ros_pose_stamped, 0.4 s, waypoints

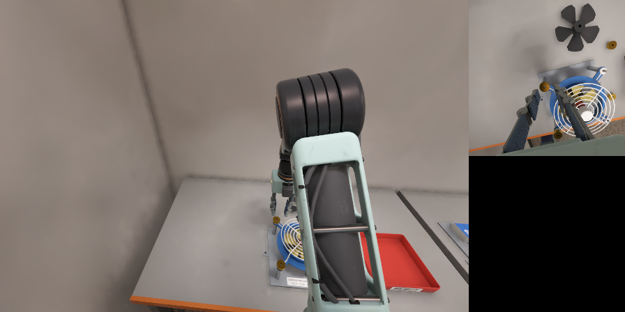R 508 18 963, -1 -1 -100, 3 -100 1, 37. Base. Camera 6 144 1574, 81 9 -58, 11 -99 0
pose: {position: {x: 0.5077, y: 0.0183, z: 0.9625}, orientation: {x: 1.000, y: 0.014, z: -0.004, w: 0.004}}
gripper: {position: 0.0372}
base: {forward: 0.0000, left: 0.0000, turn_left: 0.000}

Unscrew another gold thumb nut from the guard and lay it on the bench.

pose: {position: {x: 0.5076, y: 0.0239, z: 0.9281}, orientation: {x: 0.982, y: -0.190, z: -0.002, w: 0.003}}
base: {forward: -0.0002, left: 0.0001, turn_left: 0.000}
